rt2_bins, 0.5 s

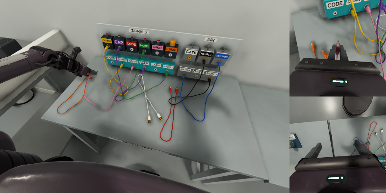R 343 -382 382, 0 0 -100, 0 100 0, 110. L 615 471 83, 60 -25 -76, -39 -92 0, 13. Base. Head 14 52. Camera 127 19 583, 60 15 -79, 24 -97 0

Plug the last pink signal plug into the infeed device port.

0 128 128 128 128 128 128 0 121 94 195 129 128 149 254 128 128 128 128 128
